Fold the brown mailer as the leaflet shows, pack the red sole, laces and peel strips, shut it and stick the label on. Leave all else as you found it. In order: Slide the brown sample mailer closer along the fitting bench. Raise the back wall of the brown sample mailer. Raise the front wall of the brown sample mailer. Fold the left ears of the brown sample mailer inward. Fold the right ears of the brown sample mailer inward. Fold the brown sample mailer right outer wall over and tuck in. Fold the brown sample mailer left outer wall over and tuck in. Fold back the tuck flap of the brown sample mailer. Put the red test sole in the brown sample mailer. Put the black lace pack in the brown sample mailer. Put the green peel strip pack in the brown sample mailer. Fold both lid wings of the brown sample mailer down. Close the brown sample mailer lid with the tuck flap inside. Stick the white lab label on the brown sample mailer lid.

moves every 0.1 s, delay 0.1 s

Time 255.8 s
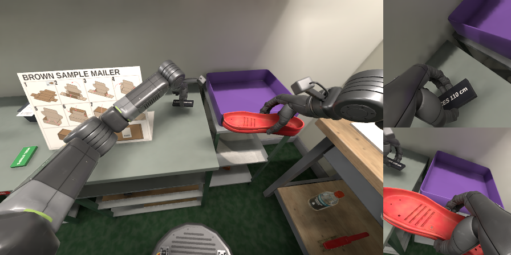C550 R560586329469595502507500600056t515512625i523583626m506581625r490543556l478541551e634552253 L489610382500600501490501400035t515481624i524432625m507431625r490457556l478458551e428582308 E503545

L493486443
L491485443
L490485444
L488486444e477502490
L485486444
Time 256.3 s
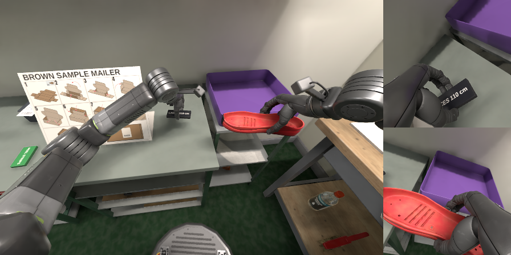C550 R561586329469595502507500600056t515512625i523583626m506581625r490543556l478541551e634552253 L484603353500600501490501400035t515481624i524432625m507431625r490457556l478458551e415586302 E503545

L481486445
L476486448499499500500e472494488
L468486454e459478486
L459486461e451471480
L451488470e448475471
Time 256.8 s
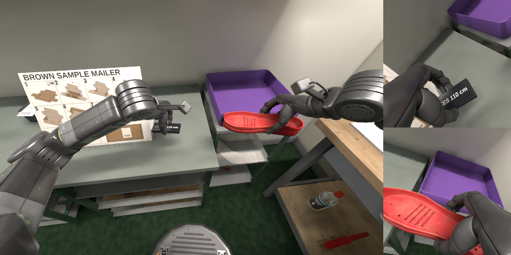C550 R561586329469595502507500600056t515512625i523583626m506581625r490543556l478541551e634552253 L473597333500600501491501400035t515481624i524432625m507431625r490457556l478458551e399580295 E503545

L447489478e449482462
L444489484
R499498499 L447490487
L464493491
L484497496
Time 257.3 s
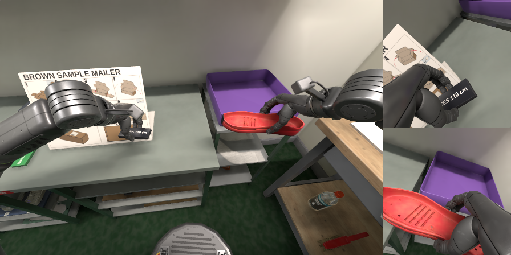C549 R561586329469595502507500600056t515512625i523583626m506581625r490543556l478541551e634552254 L449592325500600500491500400035t515481624i524432625m507431625r490457556l478458551e377572275 E503545

hold
hold
hold
hold
hold
B500502500
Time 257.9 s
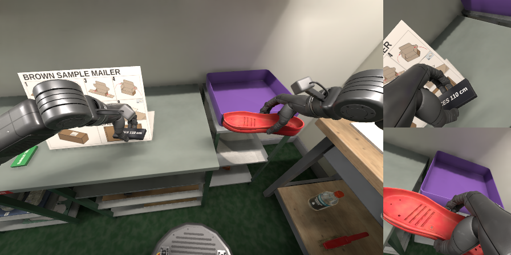C550 R561586329469595502507500600056t515512625i523583626m506581625r490543556l478541551e634552253 L449592325500600500491500400035t515481624i524432625m507431625r490457556l478458551e377572275 E503545

B499506501
B498511501
B497516501
B497520501
B496524502
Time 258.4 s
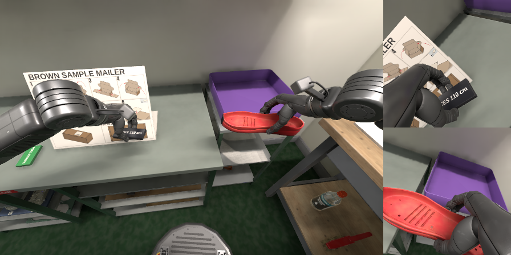C550 R560586329469595502507500600056t515512625i523583626m506581625r490543556l478541551e634552254 L448592325500600500491500400035t515481624i524432625m507431625r490457556l478458551e376572275 E503545

B495528503
L500499499 B494533503
B494537503
B493540503
B492544504
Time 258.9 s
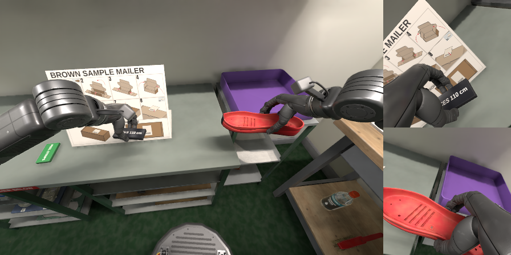C550 R560586329469595502507500600056t515512625i523583626m506581625r490543556l478541551e634552254 L448592325500600500491500400035t515481624i524432625m507431625r490457556l478458551e376572275 E503545

B492547504
Li500506499m499507498 B491551505
B491555505
B490557505
B490560505
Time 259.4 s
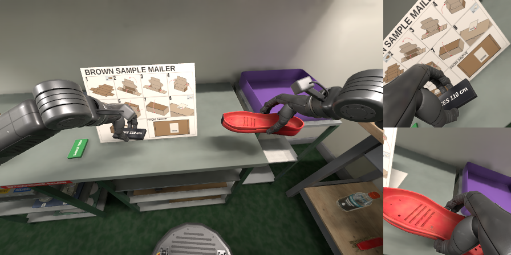C550 R560586329469595502507500600056t515512625i523583626m506581625r490543556l478541551e634552253 L449592325500600500491500400035t515482624i524432625m506432625r490457556l478458551e377572275 E503545

B489563505
B489565505
B488566506
B488568506
B488570506
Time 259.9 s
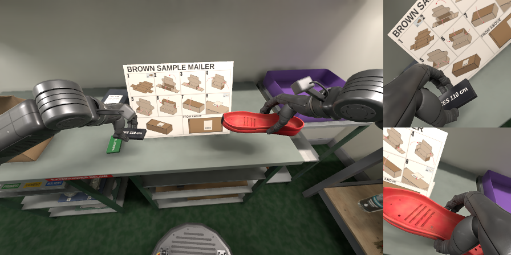C550 R561586329469595502507500600056t515512625i523583626m506581625r490543556l478541551e634552253 L449592325500600500491500400035t515482624i524432625m506432625r490457556l478458551e377572275 E503545

B488572506
B487572506
B487572506
B487573507
B488573507
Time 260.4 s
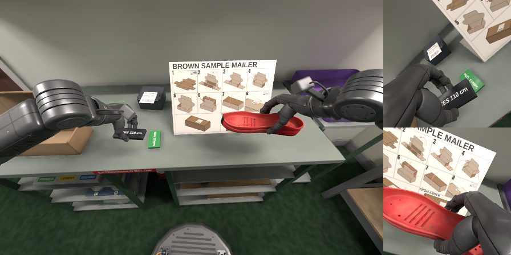C550 R561586329470595502507500600056t515512625i523583626m506581625r490543556l478541551e635552254 L449592325500600500491500400035t515482624i524432625m506432625r490457556l478458551e377572275 E503545

B487575506
B487573506
B487573506
Rt500524496i501493500m499482495 B488571506
B488570506
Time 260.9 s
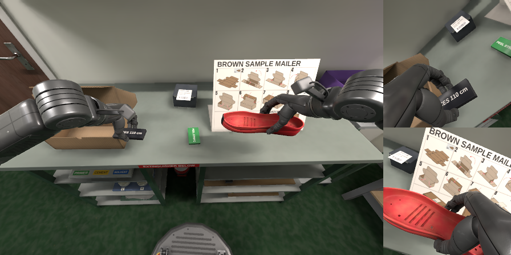C550 R561586329470595502507500600056t515512625i524583626m506581625r490543556l478541551e635552254 L449592325500600500491500400035t515482624i524432625m506432625r490457556l478458551e377572275 E503545

B488570506
B488568506
B489565506
B489564506
B489561505
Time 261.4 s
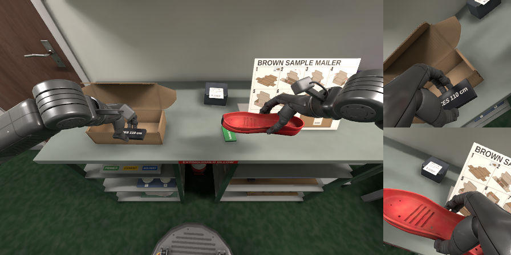C550 R561586329469595502507500600055t515512624i524583626m506581624r490543556l478541551e634552254 L449592325500600500491500400035t515482624i524432625m506432625r490457556l478458551e377572275 E503545

B490557505
B491555505
B491551504
B491549504
B492545504
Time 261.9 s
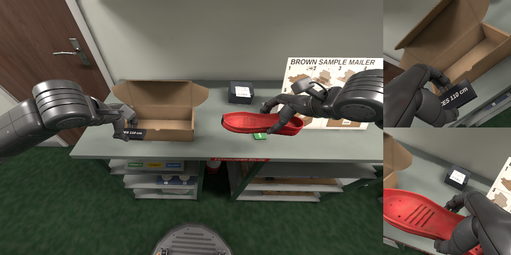C550 R561586329470595502507500600055t515512624i524583626m506581624r490543556l478541551e635552253 L449592325500600500491500400035t515482624i524432625m506432625r490457556l478458551e377572275 E503545

B493542504
B494538503
B495534503
B495529502
B495525502
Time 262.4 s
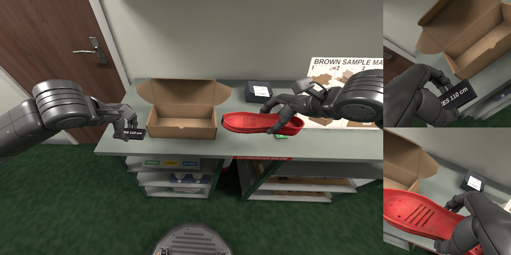C550 R561586329470595502507500600055t515512624i524583626m506581624r490543556l478541551e635552253 L449592325500600500491500400035t515482624i524432625m506432625r490457556l478458551e377572275 E503545

B496521502
B497517502
B498512501
B499508500
hold
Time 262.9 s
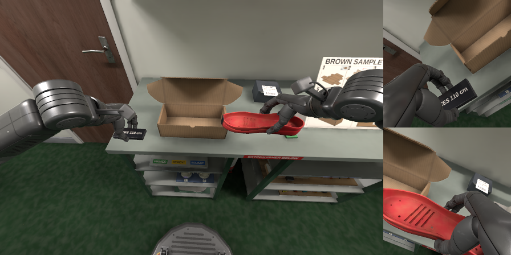C550 R561586329470595502507500600055t515512624i524583626m506581624r490543556l478541551e635552254 L449592325500600500491500400035t515482624i524432625m506432625r490457556l478458551e377572275 E503545

hold
hold
hold
Rt501524496i499494500m500483496
hold
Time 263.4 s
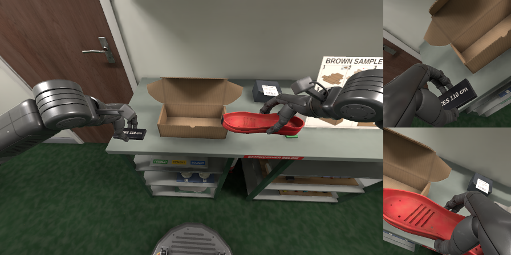C550 R561586329469595502507500600055t515512624i524583626m506581625r490543556l478541551e634552253 L449592325500600500491500400035t515482624i524432625m506432625r490457556l478458551e377572275 E503545

hold
hold
R482502505
R463505510
R450507513500499500500
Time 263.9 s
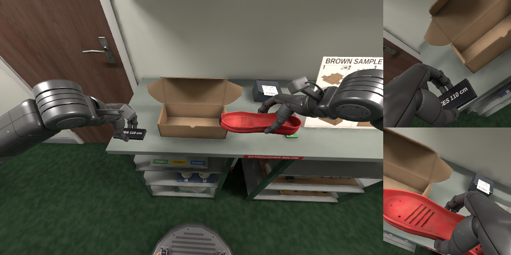C549 R554587331469595502507500600055t515512624i524583626m506581625r490543556l478541551e631552260 L449592325500600500491500400035t515482624i524432625m506432625r490457556l478458551e376572275 E503545

R449507514500499500500
R450507514e470501548
R451507514e467500546
R452507514500499500500e466501542
R453507516e464503539
